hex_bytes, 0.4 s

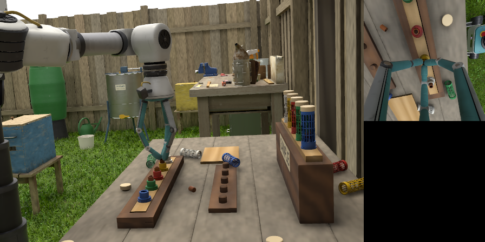R -68 256 1071, 0 100 0, -63 0 78, 4, tips 0 -11 199, 5 3 198, -6 4 198. Base. Camera 1119, -1 16 99, 100 7 0

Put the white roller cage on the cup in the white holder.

7F180B79F800800800E298007EA80581780E8007EA80E8008057FF800
